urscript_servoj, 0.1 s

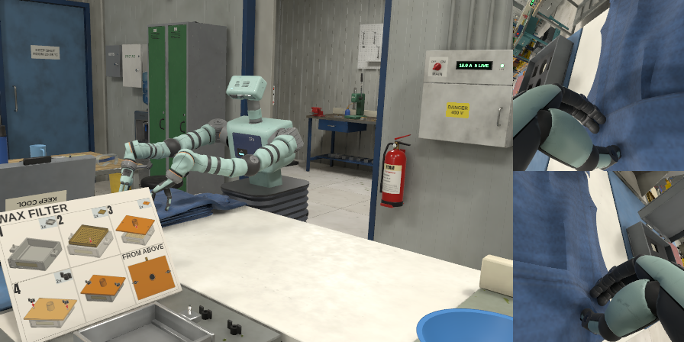R joints 85 22 -33 38 73 -75 0, 744 -106 875, 7 -16 -98, 76 65 -5, 17, tips 14 30 102, 17 60 105, 3 59 104. L joints 82 23 -26 42 70 -80 0, 741 139 875, 6 17 -98, -77 63 6, 28, tips 13 -22 104, 17 -64 105, 4 -61 105. Torso joints 175. Base. Camera 1861 1620 1386, -73 -66 -19, -67 74 3
servoj([1.4835, 0.3775, -0.5734, 0.6628, 1.2769, -1.3065, -0.0043]) # right
rq_move(202) # right
set_thumb([0.014, 0.030, 0.102]) # right
set_index([0.017, 0.060, 0.105]) # right
set_middle([0.003, 0.059, 0.104]) # right
servoj([1.4271, 0.4058, -0.4454, 0.7256, 1.2181, -1.3961, -0.0059]) # left
rq_move(166) # left
set_thumb([0.013, -0.022, 0.104]) # left
set_index([0.017, -0.064, 0.105]) # left
set_middle([0.004, -0.061, 0.105]) # left
set_torso([0.175])
set_base([0.000, 0.000, 0.0000])

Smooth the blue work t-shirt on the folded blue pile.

servoj([1.4855, 0.3732, -0.5767, 0.6503, 1.2756, -1.3107, -0.0064]) # right
rq_move(239) # right
set_thumb([0.014, 0.035, 0.101]) # right
set_index([0.017, 0.051, 0.103]) # right
set_middle([0.003, 0.056, 0.104]) # right
servoj([1.4286, 0.4025, -0.4505, 0.7152, 1.2124, -1.3950, -0.0100]) # left
rq_move(239) # left
set_thumb([0.014, -0.037, 0.100]) # left
set_index([0.017, -0.051, 0.103]) # left
set_middle([0.004, -0.055, 0.104]) # left
set_base([0.000, 0.000, -0.0001])
